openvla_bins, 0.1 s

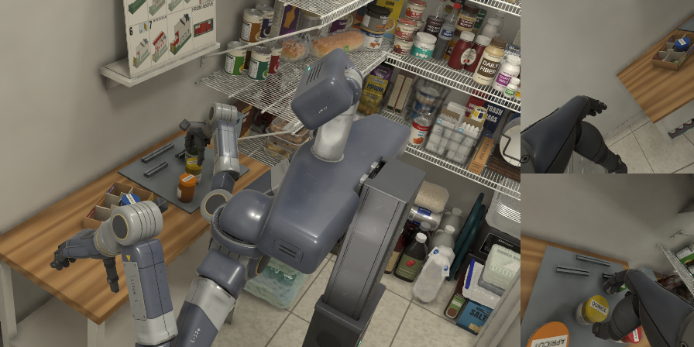R -207 -59 1735, -18 81 56, -45 -57 69, 63, tips 15 7 124, 24 86 126, 6 85 125, -10 41 66, -21 39 60. L -336 198 1091, -18 81 56, 85 41 -32, 96, tips 15 12 123, 21 -106 124, 4 -106 125, -13 -107 122, -28 -104 102. Base. Camera 1070, 18 -81 -56

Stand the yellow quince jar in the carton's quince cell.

128 130 129 128 128 128 169 128 128 128 128 128 128 128 128 128 128 128 128 128 128 128 128 128 128 128 128 128 255 128 128 128 128 128 128 128 128 128 128 128 128 128 128 128 128 128 128
